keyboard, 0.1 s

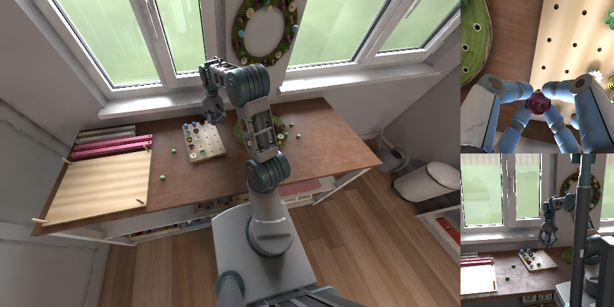R -87 589 630, -1 100 1, -96 -1 27, 27, tips 0 -21 156, 22 0 156, 0 25 157, -24 0 157. Base. Camera 1489, 0 82 57, 100 0 0

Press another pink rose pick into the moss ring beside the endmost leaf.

> d23 s5 q4 x15
